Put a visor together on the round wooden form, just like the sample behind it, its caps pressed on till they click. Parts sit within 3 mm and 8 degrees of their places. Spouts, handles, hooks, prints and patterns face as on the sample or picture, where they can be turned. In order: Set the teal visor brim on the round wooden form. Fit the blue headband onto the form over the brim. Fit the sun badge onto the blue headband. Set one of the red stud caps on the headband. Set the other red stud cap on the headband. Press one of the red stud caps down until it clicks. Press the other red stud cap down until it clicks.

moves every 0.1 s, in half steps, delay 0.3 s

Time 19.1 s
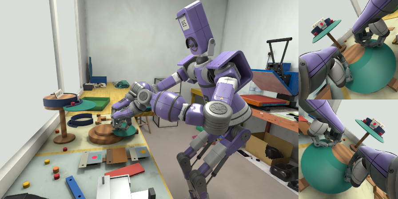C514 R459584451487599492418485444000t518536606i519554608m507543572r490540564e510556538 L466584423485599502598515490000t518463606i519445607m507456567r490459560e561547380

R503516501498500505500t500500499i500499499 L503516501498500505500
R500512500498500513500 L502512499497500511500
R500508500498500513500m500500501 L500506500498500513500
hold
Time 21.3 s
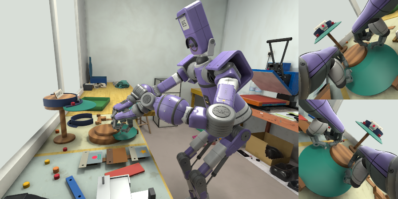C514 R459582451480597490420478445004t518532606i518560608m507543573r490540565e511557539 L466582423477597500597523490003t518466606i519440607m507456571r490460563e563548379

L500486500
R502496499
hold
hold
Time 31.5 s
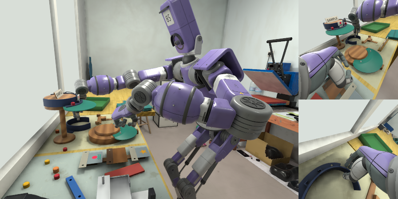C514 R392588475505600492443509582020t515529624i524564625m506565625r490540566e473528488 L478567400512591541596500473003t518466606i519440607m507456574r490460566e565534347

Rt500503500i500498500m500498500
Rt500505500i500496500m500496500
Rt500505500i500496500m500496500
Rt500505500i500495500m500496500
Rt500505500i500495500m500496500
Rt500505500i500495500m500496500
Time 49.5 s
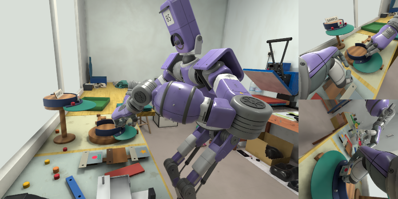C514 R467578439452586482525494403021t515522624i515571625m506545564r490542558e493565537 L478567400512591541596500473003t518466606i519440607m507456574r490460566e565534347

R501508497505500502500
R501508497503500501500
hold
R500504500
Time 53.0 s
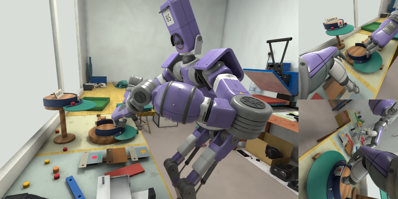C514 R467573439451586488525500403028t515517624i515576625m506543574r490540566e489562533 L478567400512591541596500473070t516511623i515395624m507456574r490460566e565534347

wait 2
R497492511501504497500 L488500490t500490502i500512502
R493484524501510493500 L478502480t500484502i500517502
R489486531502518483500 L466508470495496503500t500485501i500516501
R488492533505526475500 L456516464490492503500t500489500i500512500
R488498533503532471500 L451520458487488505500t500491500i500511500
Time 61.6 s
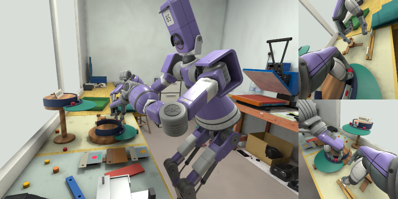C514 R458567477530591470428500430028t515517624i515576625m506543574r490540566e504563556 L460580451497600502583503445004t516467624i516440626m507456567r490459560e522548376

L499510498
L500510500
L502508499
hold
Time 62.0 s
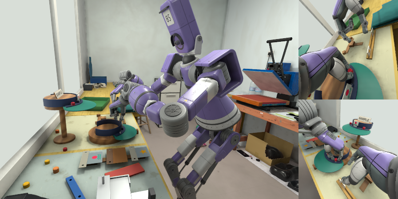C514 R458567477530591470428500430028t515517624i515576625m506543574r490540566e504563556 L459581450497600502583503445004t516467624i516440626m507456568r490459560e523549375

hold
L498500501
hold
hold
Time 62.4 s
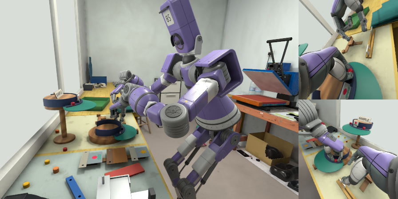C514 R458567477530591470428500430028t515517624i515576625m506543574r490540566e504563556 L459583450497600502583503445004t516467624i516440626m507456568r490459560e523549375

hold
Lt500498500i500502500
Lt500499500i500500501
Lt500501500i500499500
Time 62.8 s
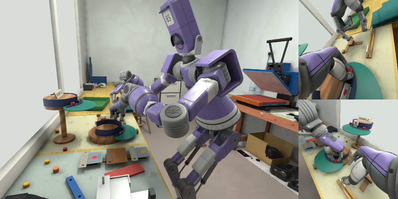C514 R458567477530591470428500430028t515517624i515576625m506543574r490540566e504563556 L459583450497600502583503445004t516467624i516440626m507456568r490459560e523549376

Lt500502499i500498499
Lt500502500i500498499
Lt500503500i499497500
Li499495500m500500502r500500502
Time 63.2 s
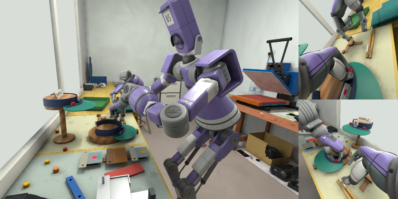C514 R458567477530591470428500430028t515517624i515576625m506543574r490540566e504563556 L459583451497600502583503445006t515469624i516439626m507456568r490459560e523549376

Lt500502500m500501503r500501504
Lm500501504r500501505
Li500499500m499501503
L500494500m499500502r500500502
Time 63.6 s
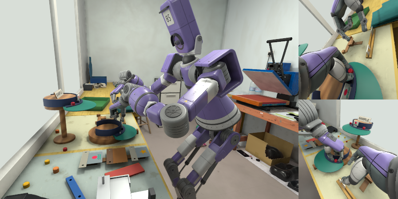C514 R458567477530591470428500430028t515517624i515576625m506543574r490540566e504563556 L459583450497600502583503445011t515472624i515434625m507456570r490459562e523549376

L502484499m500500502r500500501
L502478499
L500478500
L500484500
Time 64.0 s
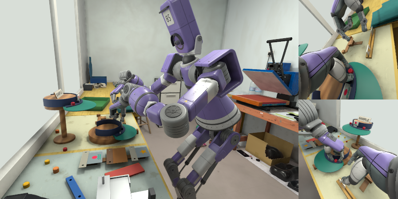C514 R458567477530591470428500430028t515517624i515576625m506543574r490540566e504563556 L459582450497600502583503445012t515472624i515433625m506457572r490460565e523549375

L500492500
hold
hold
hold
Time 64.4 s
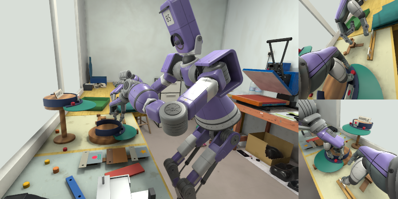C514 R458567477530591470428500430028t515517624i515576625m506543574r490540566e504563556 L459578450497600502583503445012t515472624i515433625m507457574r490460566e522547375

L513484502t500502500i500499500
L528468501498502501500
L546472489492508506500
L553486472483518511500e527480461
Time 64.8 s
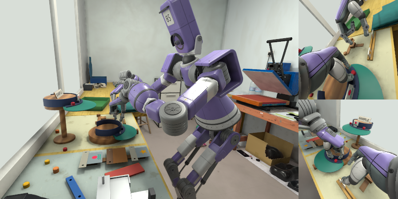C514 R458567477530591470428500430028t515517624i515576625m506543574r490540566e504563556 L460576451497600502583503445012t515473624i515433625m507457574r490460566e522547375

L518502449479524516500
L471510432478526518500
L443516426477528521500
L435516428478528523500
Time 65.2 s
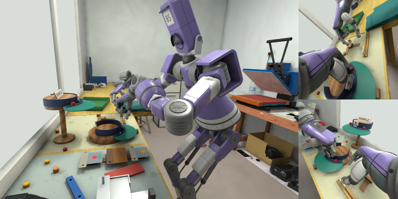C514 R458567477530591470428500430028t515517624i515576625m506543574r490540566e504563556 L468573444488599492576504435014t515474624i515432625m507457574r490460566e527543368

L432514432481528524500
L429514431482526525500
L429516434482526525500
L429516434484526525500e502488492
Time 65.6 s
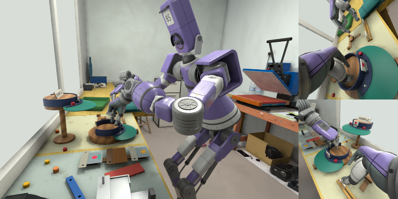C514 R458567477530591470428500430028t515517624i515576625m506543574r490540566e504563556 L454576428470593481560504420014t515474624i515432625m507457574r490460566e531540363

L426516433489520522500e496488497
L421524424491512516500t494513504
L421520433496508509500t497506501
L430516444t499501500
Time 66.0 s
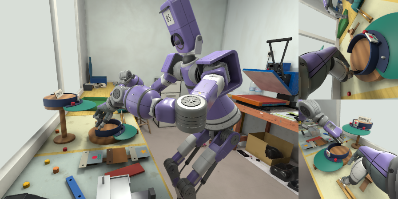C514 R458567478529591469428500430028t515517624i515576625m506543574r490540566e504563556 L438578415451584479545503411009t517469623i515432625m507457574r490460566e532537361

L439512453
L450514461
L463516470
L474516477
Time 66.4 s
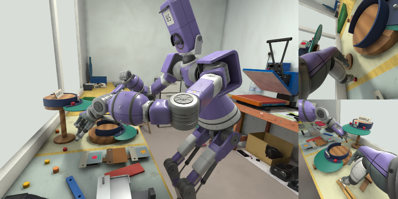C514 R458567478530591470428500430028t515517624i515576625m506543574r490540566e504563556 L422582402447582479541504409015t515475624i515432625m507457574r490460566e525537366

L485510490
L495504498
hold
hold
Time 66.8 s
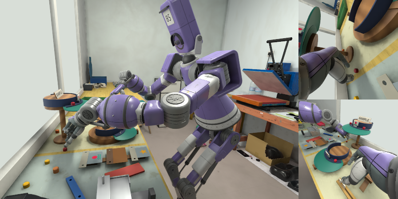C514 R458567477530591470428500430028t515517624i515576625m506543574r490540566e504563556 L416585397447582479541504409015t515474624i515432625m507457574r490460566e521539371

L494510501
L488522504
L489526506
L493522504
L496520502
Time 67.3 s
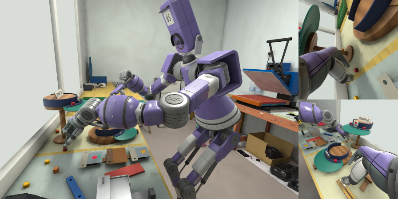C514 R458567477530591470428500430028t515517624i515576625m506543574r490540566e504563556 L415587397447582479541503409015t515474624i515432625m507457574r490460566e520540373

L498518501
L499510498
L500504500
hold
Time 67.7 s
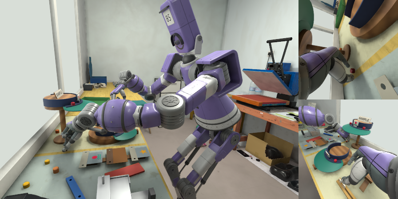C514 R458567477530591470428500430028t515517624i515576625m506543574r490540566e504563556 L413591397447582479541503409015t515474624i515432625m507457574r490460566e519542375

hold
Lt501495500i500505500
hold
Lt501495500i500505500
Lt501496500i501505500
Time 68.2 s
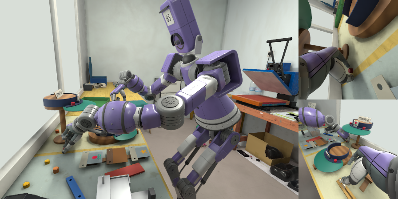C514 R458567477530591470428500430028t515517624i515576625m506543574r490540566e504563556 L413592397447582479541503409014t514474624i515433625m507457574r490460566e519542375

Lt501496500i501505500
Lt500496500i500505500
Lt500499500i500502500
Lt501495498i501505498
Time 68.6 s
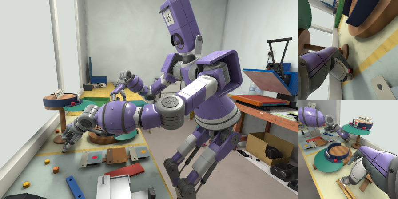C514 R458567477530591470428500430028t515517624i515576625m506543574r490540566e504563556 L413592397447582479541503409006t515469624i516439626m507457574r490460566e519542375

Lt501492498i501508497m500500497r500500497
Lt501495498i501504498
L501496502t501496499i500503499m500500497r500500497
L503486501m500500497r500499498
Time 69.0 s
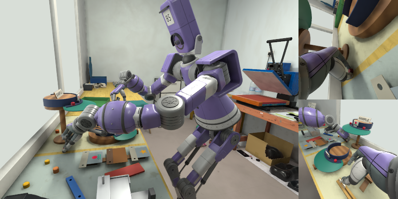C514 R458567477530591470428500430028t515517624i515576625m506543574r490540566e504563556 L413592397447582479541503409004t515468624i516441625m507457573r490460565e519542375

L504480500r500499498
L504478500
L504484503
hold
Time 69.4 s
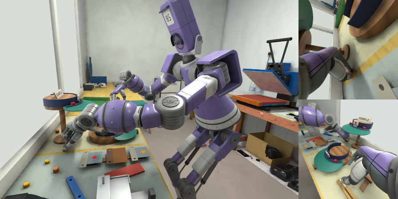C514 R458567477530591470428500430028t515517624i515576625m506543574r490540566e504563556 L414589398447582479542503409004t515468624i516441625m507457569r490459561e519541374

hold
hold
L516488501500502500500e512488480
L537476501500506500500
L565478499500520500500
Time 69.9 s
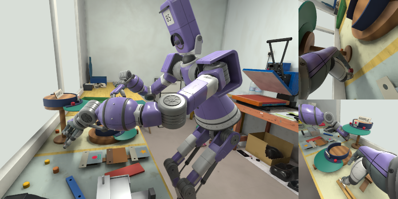C514 R458567477530591470428500430028t515517624i515576625m506543574r490540566e504563556 L414588398447582479541503409004t515468624i516441625m507457569r490459561e520540373

L585490502500534500500i501505499m500499499r500500499
L597496503500542500500t500495499i501506499m500499498
L599498507502546499500t500494498i501507498r500499498
L599498511502546499500t500492498m500500498r500499498e555500466
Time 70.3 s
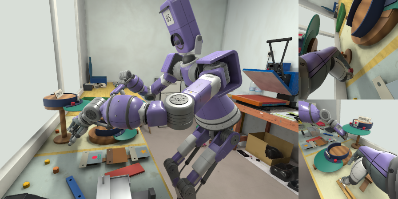C514 R458567477530591470428500430028t515517624i515576625m506543574r490540566e504563556 L425584398444582484532503405004t515468624i516441625m507457569r490459561e530539363

L598498518502548499500i501508497m500500497r500499498
L592496528502548499500r500499498
L587490540500548500500t501492498m500499497r500499498
L574484554499546498500i501507498
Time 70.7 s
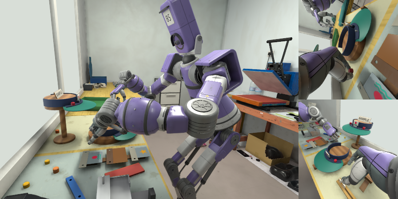C514 R458567477530591469428500430028t515517624i515576625m506543574r490540566e504563556 L446583401442581503499503400004t514468624i516442625m507456566r490458559e542540356

L557480565501542497500e492494502
L535482565502532499500
L518488559502520499500
L507500544t501493498i501506498
